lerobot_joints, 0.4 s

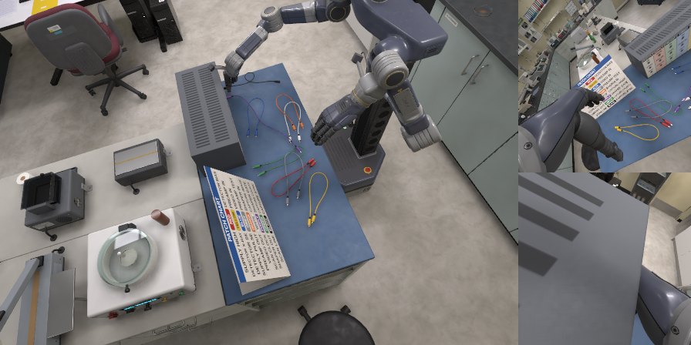R joints 22 78 -86 58 50 -93 133, 643 -221 894, 25 19 -95, -2 -98 -21, 12, tips 17 28 106, 18 66 108, 7 44 69, -10 41 61, -22 40 56. L joints 81 98 -30 86 90 -113 8, 377 433 1260, 0 0 -100, -100 0 0, 96, tips 15 12 123, 21 -106 124, 4 -106 125, -13 -107 122, -28 -104 102. Torso joints 566. Base. Camera 642 891 1994, -2 -47 -88, -96 27 -12
{"right_j1.pos": 22.4, "right_j2.pos": 77.9, "right_j3.pos": -85.6, "right_j4.pos": 57.9, "right_j5.pos": 49.9, "right_j6.pos": -93.1, "right_j7.pos": 132.6, "right_grip.pos": 12, "right_thumb_x.pos": 17.5, "right_thumb_y.pos": 27.9, "right_thumb_z.pos": 106.5, "right_index_x.pos": 18.3, "right_index_y.pos": 65.5, "right_index_z.pos": 108.2, "right_middle_x.pos": 6.7, "right_middle_y.pos": 44.2, "right_middle_z.pos": 69.1, "right_ring_x.pos": -9.9, "right_ring_y.pos": 41.0, "right_ring_z.pos": 61.3, "right_little_x.pos": -21.6, "right_little_y.pos": 39.9, "right_little_z.pos": 55.6, "left_j1.pos": 81.2, "left_j2.pos": 98.0, "left_j3.pos": -30.3, "left_j4.pos": 86.4, "left_j5.pos": 89.7, "left_j6.pos": -113.2, "left_j7.pos": 8.4, "left_grip.pos": 100, "left_thumb_x.pos": 15.0, "left_thumb_y.pos": 12.0, "left_thumb_z.pos": 123.1, "left_index_x.pos": 21.1, "left_index_y.pos": -105.7, "left_index_z.pos": 124.2, "left_middle_x.pos": 4.0, "left_middle_y.pos": -106.2, "left_middle_z.pos": 125.3, "left_ring_x.pos": -12.5, "left_ring_y.pos": -106.9, "left_ring_z.pos": 121.5, "left_little_x.pos": -28.1, "left_little_y.pos": -104.4, "left_little_z.pos": 102.2, "t1.pos": 566.1, "forward.pos": 0.0, "left.pos": 0.0, "turn_left.pos": 0.0}

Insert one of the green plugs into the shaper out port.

{"right_j1.pos": 24.4, "right_j2.pos": 79.2, "right_j3.pos": -86.1, "right_j4.pos": 62.6, "right_j5.pos": 51.3, "right_j6.pos": -95.4, "right_j7.pos": 134.3, "right_grip.pos": 11, "right_thumb_x.pos": 17.3, "right_thumb_y.pos": 28.1, "right_thumb_z.pos": 106.4, "right_index_x.pos": 17.4, "right_index_y.pos": 65.4, "right_index_z.pos": 108.2, "right_middle_x.pos": 6.5, "right_middle_y.pos": 43.2, "right_middle_z.pos": 74.0, "right_ring_x.pos": -9.9, "right_ring_y.pos": 40.8, "right_ring_z.pos": 64.3, "right_little_x.pos": -21.6, "right_little_y.pos": 40.0, "right_little_z.pos": 57.9, "left_j1.pos": 81.2, "left_j2.pos": 97.9, "left_j3.pos": -30.2, "left_j4.pos": 86.5, "left_j5.pos": 89.8, "left_j6.pos": -113.2, "left_j7.pos": 8.5, "left_grip.pos": 100, "left_thumb_x.pos": 15.0, "left_thumb_y.pos": 12.0, "left_thumb_z.pos": 123.1, "left_index_x.pos": 21.1, "left_index_y.pos": -105.7, "left_index_z.pos": 124.2, "left_middle_x.pos": 4.0, "left_middle_y.pos": -106.2, "left_middle_z.pos": 125.3, "left_ring_x.pos": -12.5, "left_ring_y.pos": -106.9, "left_ring_z.pos": 121.5, "left_little_x.pos": -28.1, "left_little_y.pos": -104.4, "left_little_z.pos": 102.2, "t1.pos": 566.6, "forward.pos": 0.0, "left.pos": 0.0, "turn_left.pos": 0.0}
